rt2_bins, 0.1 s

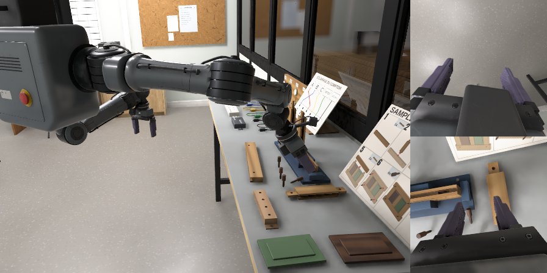R 413 -692 89, 30 -44 -85, -83 -56 0, 56. L 532 103 35, 0 0 -100, 0 -100 0, 94. Base. Camera -568 -884 578, 80 47 -37, 50 -87 -4

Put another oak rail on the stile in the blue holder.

0 119 121 119 138 135 128 104 128 128 128 128 128 128 0 128 128 128
